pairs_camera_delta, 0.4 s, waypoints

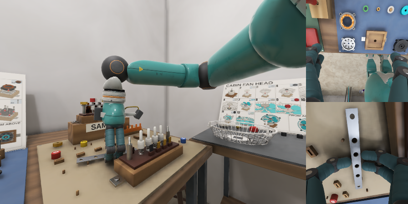R -114 148 311, -7 100 1, 49 5 -87, 17, tips 0 -18 129, 12 15 130, -12 16 130. L -434 -113 -70, 0 100 2, 70 -2 72, 126, tips 0 75 145, 12 -74 147, -12 -74 147. Base. Head -46 1. Camera 157, 0 -100 -2

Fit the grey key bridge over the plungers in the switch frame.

R: position x=+0 y=-2 z=+0 rotation rx=+2.0 ry=+0.0 rz=+1.5 grip=+1 thumb thumb_x=+0 thumb_y=+2 thumb_z=+0 index index_x=+0 index_y=-1 index_z=+0 middle middle_x=+0 middle_y=-1 middle_z=+0 | L: position x=+0 y=+0 z=+0 | base forward=+0 left=+0 turn_left=+0.0 | head pan=+0.1 tilt=+0.1
